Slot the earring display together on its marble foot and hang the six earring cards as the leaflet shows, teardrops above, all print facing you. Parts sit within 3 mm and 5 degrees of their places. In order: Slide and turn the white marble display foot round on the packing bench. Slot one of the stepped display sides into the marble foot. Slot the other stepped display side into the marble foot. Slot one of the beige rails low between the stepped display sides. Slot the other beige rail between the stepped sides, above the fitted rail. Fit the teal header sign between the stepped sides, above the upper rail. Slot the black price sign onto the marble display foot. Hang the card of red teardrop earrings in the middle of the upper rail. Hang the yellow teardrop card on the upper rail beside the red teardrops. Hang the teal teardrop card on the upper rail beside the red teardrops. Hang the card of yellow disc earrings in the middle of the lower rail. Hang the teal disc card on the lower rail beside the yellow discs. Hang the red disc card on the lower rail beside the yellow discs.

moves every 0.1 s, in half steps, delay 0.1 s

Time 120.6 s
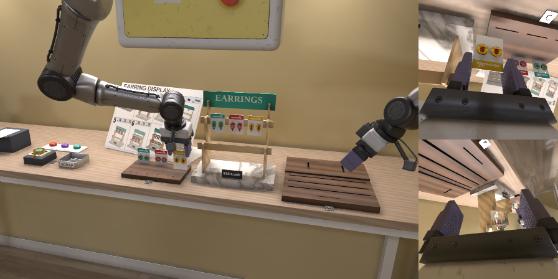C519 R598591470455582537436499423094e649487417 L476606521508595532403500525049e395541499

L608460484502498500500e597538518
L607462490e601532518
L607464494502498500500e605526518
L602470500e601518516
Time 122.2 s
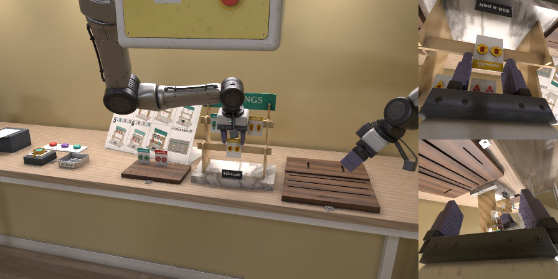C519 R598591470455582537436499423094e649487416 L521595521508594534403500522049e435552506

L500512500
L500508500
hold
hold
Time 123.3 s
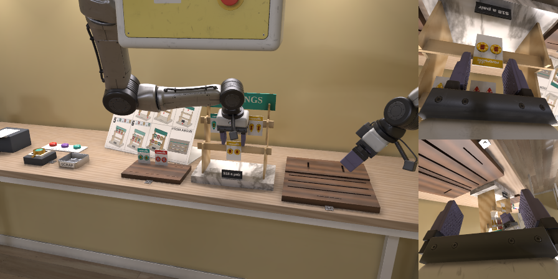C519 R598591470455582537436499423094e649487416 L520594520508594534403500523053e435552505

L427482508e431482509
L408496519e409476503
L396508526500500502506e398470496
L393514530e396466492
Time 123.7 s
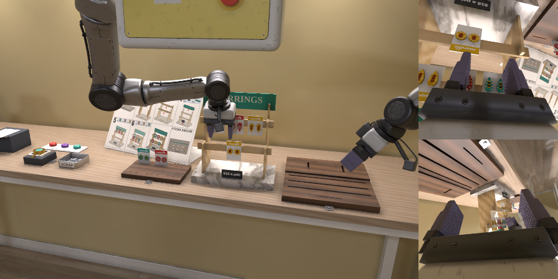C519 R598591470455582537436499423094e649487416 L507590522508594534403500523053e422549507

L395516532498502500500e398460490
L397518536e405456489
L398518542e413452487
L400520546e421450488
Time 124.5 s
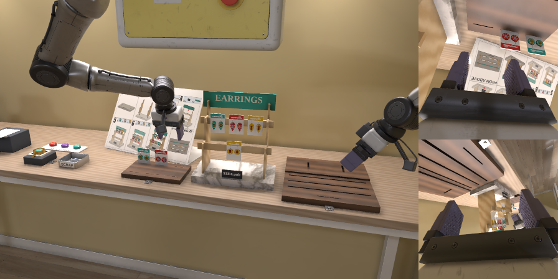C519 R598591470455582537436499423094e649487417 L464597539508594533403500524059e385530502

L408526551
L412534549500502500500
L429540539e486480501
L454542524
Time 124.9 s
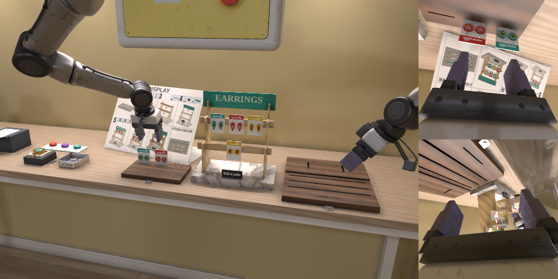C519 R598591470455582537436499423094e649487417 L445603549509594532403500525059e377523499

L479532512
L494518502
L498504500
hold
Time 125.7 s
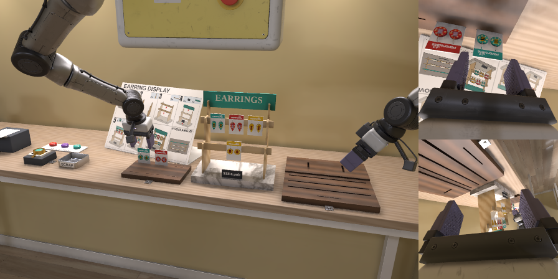C519 R598591470455582537436499423094e649487417 L438611553509594533403500525059e377523500

L502526500
L500516500
hold
hold
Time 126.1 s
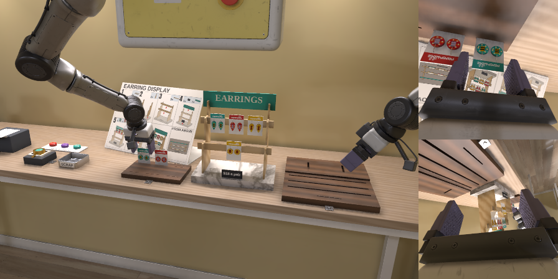C519 R598591470455582537436499423094e649487417 L439616553509594532403500525059e379526500

L500498500500500502495
hold
hold
L500500500500500500495
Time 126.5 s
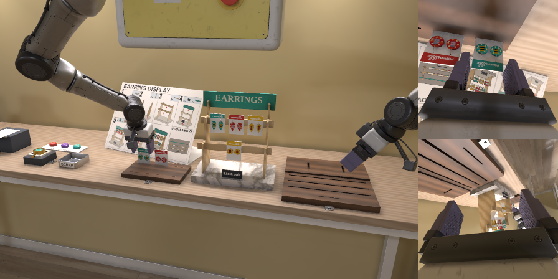C519 R598591470455582537436499423094e649487417 L439616553508594532403500525054e379526500

hold
L500500502500500500495
L500500500500500500496
L500500500500500500496
L500498500500500500505
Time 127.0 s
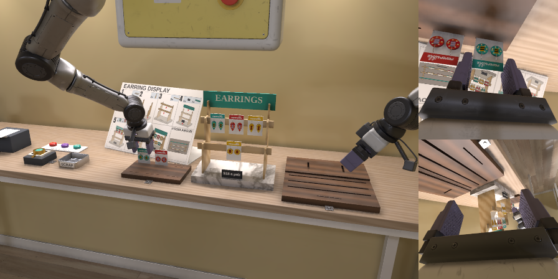C519 R598591470455582537436499423094e649487417 L439616553508594532403500525049e379526500

L500482498
L503466492
L510454471
L524452448
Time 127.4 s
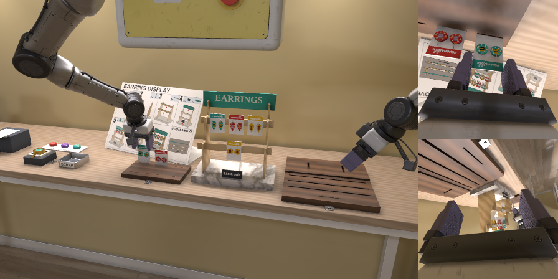C519 R598591470455582537436499423094e649487417 L439611552508594532403499525049e378524499

L547458433
L571466433500498498500
L587474439e528532504
L591478445
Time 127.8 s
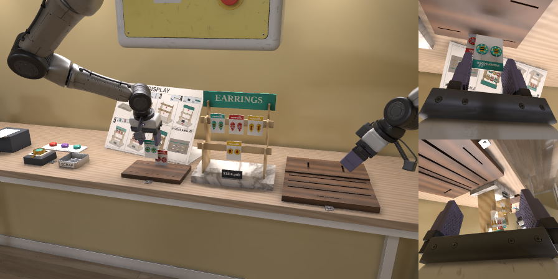C519 R598591470455582537436499423094e649487417 L450602539508594533403500524049e376524497

L594480451
L596482449500500500500
L598482451
L598482455502498500500e573554512
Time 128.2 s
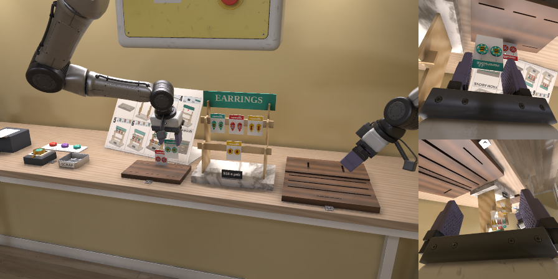C519 R598591470455582537436499423094e649487417 L470598528508594533403500524049e386534498

L600482458e581552512
L599484462e589550511
L601484466e596546507
L602484472e600542508
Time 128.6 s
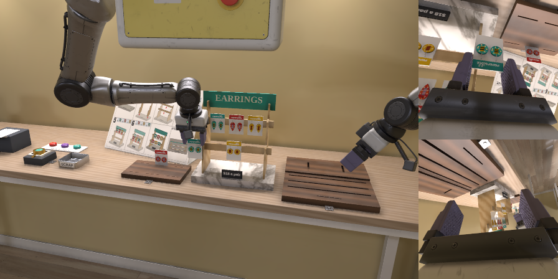C519 R598591470455582537436499423094e649487416 L488595520508594534403500523049e403545500

L604484474500498500500e606534506
L606486478e608528504
L608486482e608522502
L605488486e608516500
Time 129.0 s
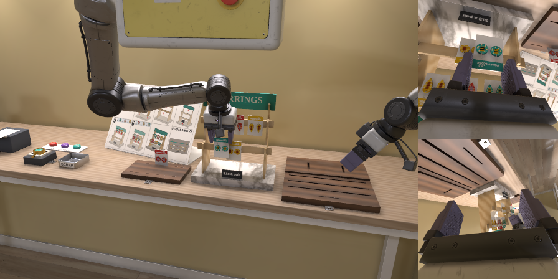C519 R598591470455582537436500423094e649487417 L513591514507594534403499522049e425553502

L600496498e602506502
L593504511502500498500e590498503
L566512523
L536516525
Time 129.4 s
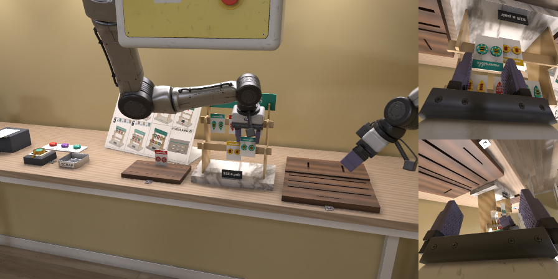C519 R598591470456582537436500423094e649487417 L533591514507594535402500522049e447555502

L513512517
hold
hold
hold
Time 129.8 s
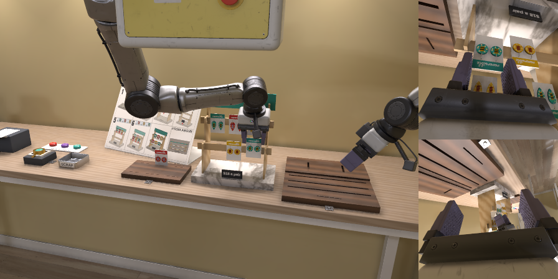C519 R598591470455582537436499423094e649487417 L536593517508593535403500522049e451554502

L498500502
hold
hold
L500500502
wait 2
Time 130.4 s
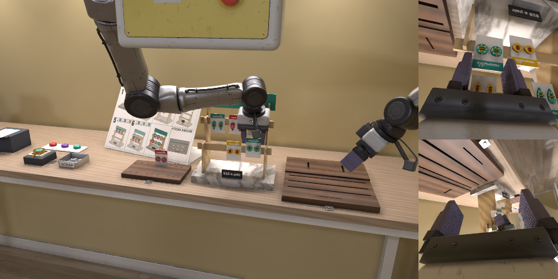C519 R598591470455582537436499423094e649487417 L536593517508593535403500522049e451554502

hold
L498504500
L498508502
L500512502
L500512502
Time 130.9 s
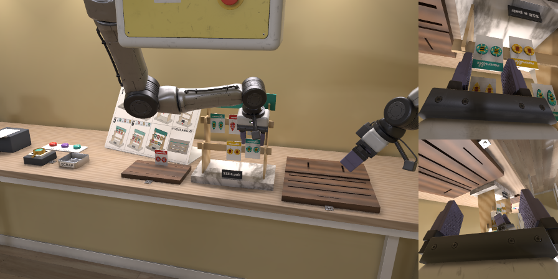C519 R598591470455582537436499423094e649487417 L536594517508593535402500522049e451554502

L500514500
L500514500
hold
hold
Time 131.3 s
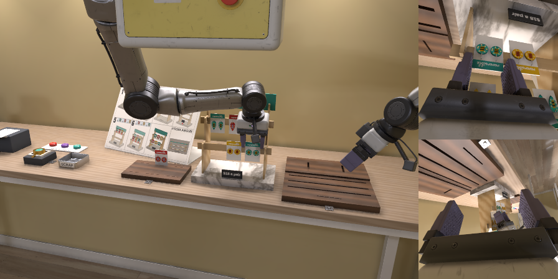C519 R598591470455582537436499423094e649487417 L536597518508594535403500522049e450555502

L500500500
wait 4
L500500498
hold
hold
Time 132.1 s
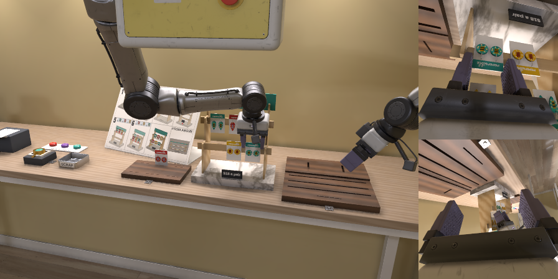C519 R598591470455582537436499423094e649487417 L536597517508593535403500522049e451555501

hold
L500500500500500500510
L500500500500500500504
L500490498
L499472492
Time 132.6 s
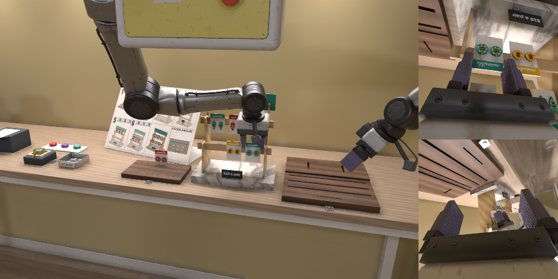C519 R598591470455582537436499423094e649487417 L536597517508593535403500522051e451555501

L487460491
L460464499e465494513
L431478509e436494517
L408492517498500502500e411492513
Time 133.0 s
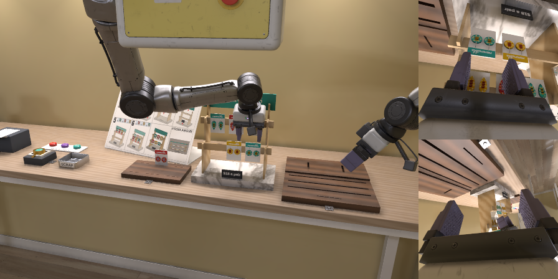C519 R598591470455582537436499423094e649487417 L531590516508593535403500522053e447554503

L396504522498502502506e397488506
L394510526e392482502
L394514526e392478498
L394516526498500500500e394472494
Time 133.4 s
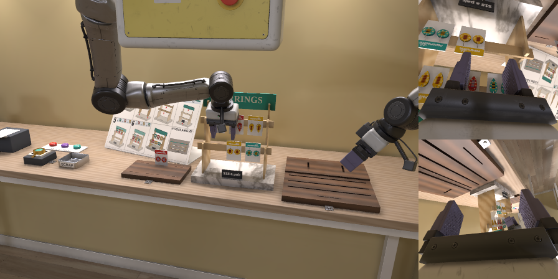C519 R598591470455582537436499423094e649487417 L509590521508594534403500523057e427552505

L393518530e396466492
L397518534498502500500e402460492
L401520540e410456493
L404520547
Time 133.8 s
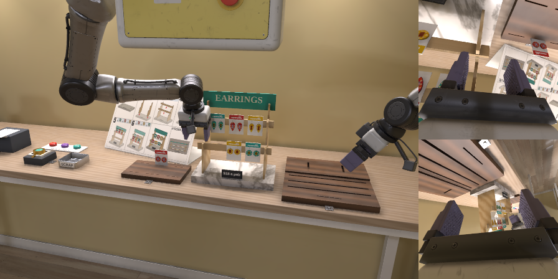C519 R598591470455582537436499423094e649487416 L487594528508594533403500524059e405545503

L408524553
L411526559500502500500
L413532559
L419538560
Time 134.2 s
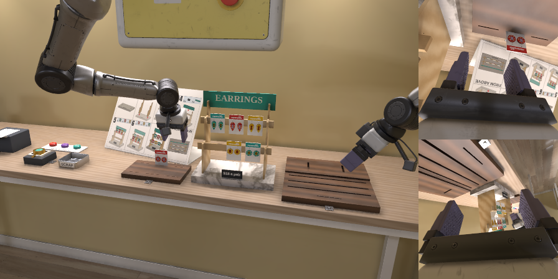C519 R598591470455582537436499423094e649487416 L468599539509594532403500525059e390536501

L434544549498500502500
L457544533e494492504
L479534516500500500500e502498502
L492518505
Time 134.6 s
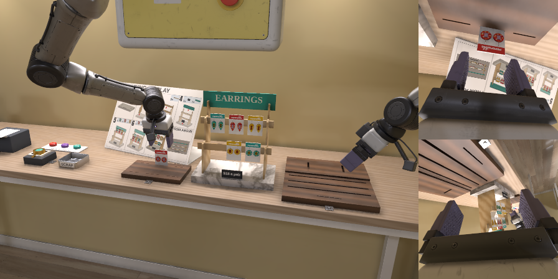C519 R598591470455582537436499423094e649487416 L456608549508595531403500525059e385531501

L498506500
hold
hold
hold
L502512500
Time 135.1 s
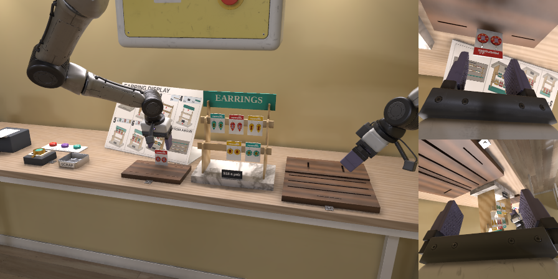C519 R598591470455582537436499423094e649487417 L455610549508595532403500525059e385531501

L502524500
L502530498
L500526500
L500516500
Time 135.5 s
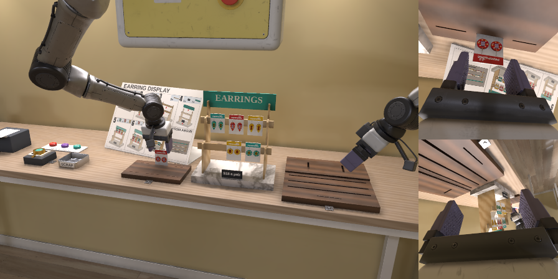C519 R598591470455582537436499423094e649487417 L456614549508595532403500525059e387533500

hold
hold
L500498500500500500495
hold
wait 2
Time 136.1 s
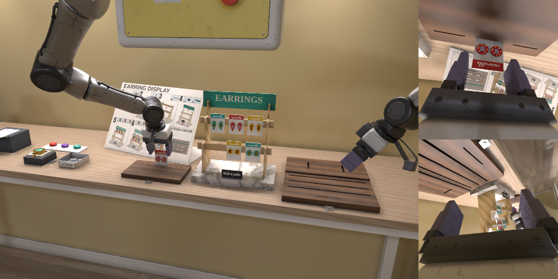C519 R598591470455582537436499423094e649487417 L456616549508595532403500525059e388534500

hold
L500500500500500500495
hold
L500500500500500500495
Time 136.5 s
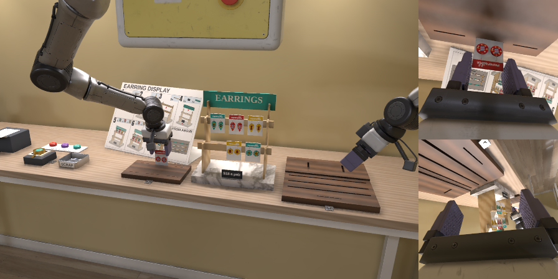C519 R598591470455582537436499423094e649487417 L456616549508595532403500525050e388534500

hold
hold
L500498500
L502484500
L504468496
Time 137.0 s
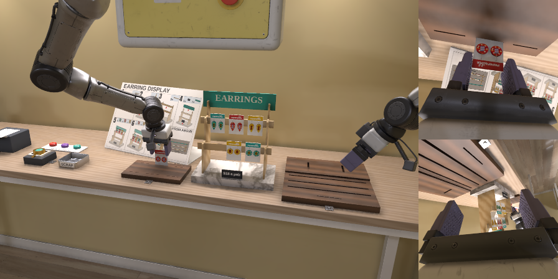C519 R598591470455582537436499423094e649487417 L456615549508595532403500525049e388534500

L520458481
L539456461
L559458442
L567462433502498500500e522522498
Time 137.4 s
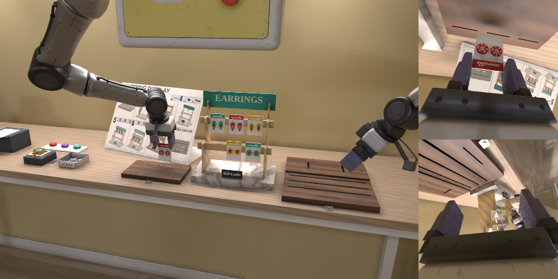C519 R598591470455582537436499423094e649487417 L461606543508594532403500525049e386533500

L572466429e530530498
L574468430e538536497
L576470430500498500500e548540496
L579470434e558542497
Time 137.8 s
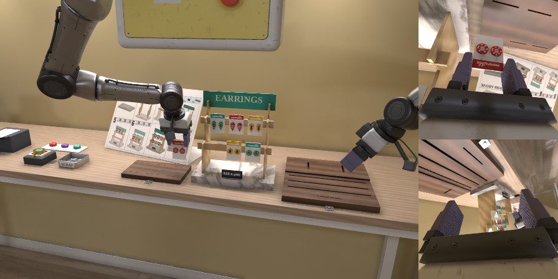C519 R598591470455582537436499423094e649488416 L474600530508594533403500524049e392539499

L586470449500498500500e570542501
L591470463500498500500e582542506
L589474491e585532517
L579484514e579520522
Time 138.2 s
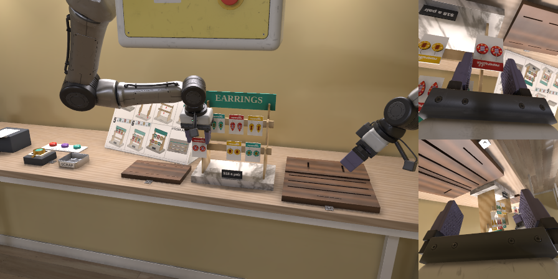C519 R598591470455582537436499423094e649487417 L494593518507594533403500523049e407548499

L556498530e555508520
L532510531
L511510519
hold
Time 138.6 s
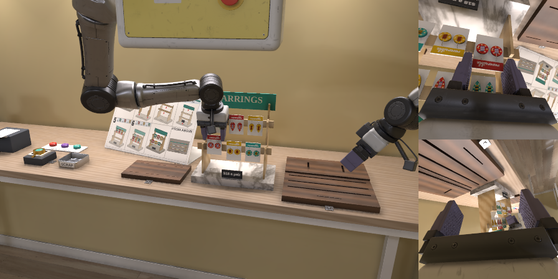C519 R598591470455582537436500423094e649487416 L505593524507594533403500522049e419551503

hold
L500500500
hold
L500504502
L500508504
L500512504
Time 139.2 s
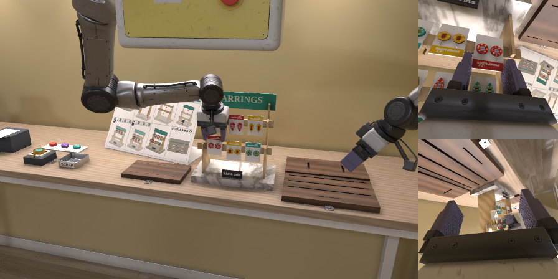C519 R598591470455582537436499423094e649487416 L505594524507594533403500522049e420551503

L500514502
L500514500
L500512498
L500508500
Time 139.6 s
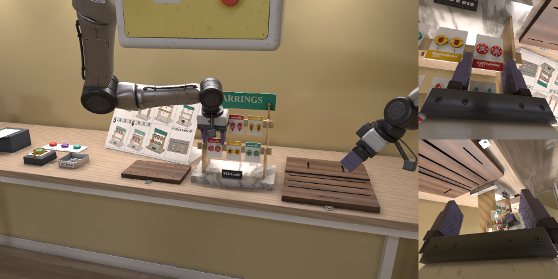C519 R598591470455582537436499423094e649487417 L504596525507594533403500522049e420551503

hold
L500500500
hold
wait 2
L500500500502500500510
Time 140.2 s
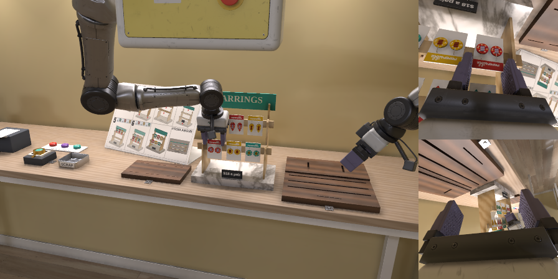C519 R598591470455582537436499423094e649487416 L505597525507594533403500522049e420551502

L500500500502500500504
L500488496
L499468492
L492460479502502498540
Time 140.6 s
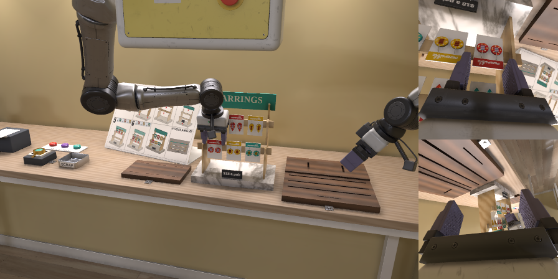C519 R598591470455582537436499423094e649487416 L505595524507594534403500523053e420551502

L481464460506508496540
L470472442512516495540e455492488
L465474431519524493540
L463476431519526493540
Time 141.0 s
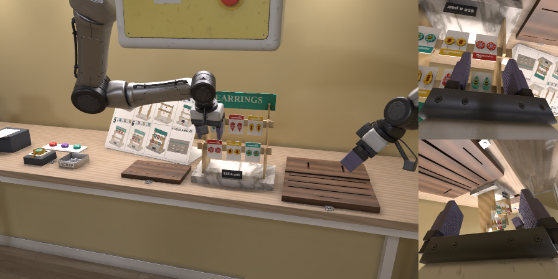C519 R598591470455582537436499423094e649487416 L501589517512592538404501528053e414550501

L467480433514520495540
L476486452508510499540
L490494477504504500500
L498500496
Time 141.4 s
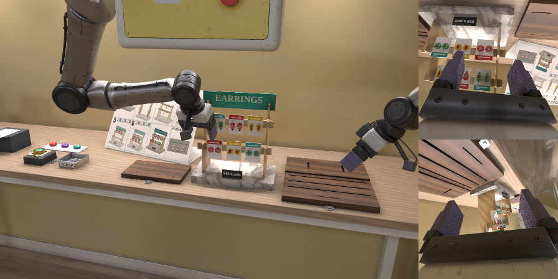C519 R598591470455582537436499423094e649487416 L494584503521587545409500542076e404549496

hold
hold
L500500500
hold
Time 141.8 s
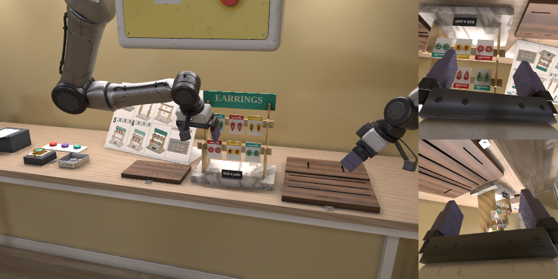C519 R598591470455582537436499423094e649487416 L494584503521587545409500542094e404549495

hold
hold
hold
hold
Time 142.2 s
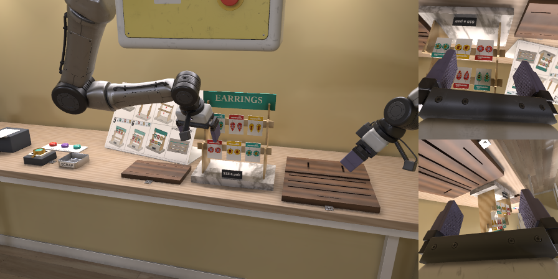C519 R598591470455582537436499423094e649487416 L494584503521587545409500542094e404549495

hold
hold
hold
hold
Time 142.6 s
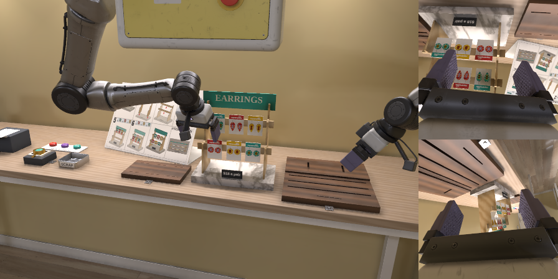C519 R598591470455582537436499423094e649487416 L494584503521587545409500542094e404549495

done
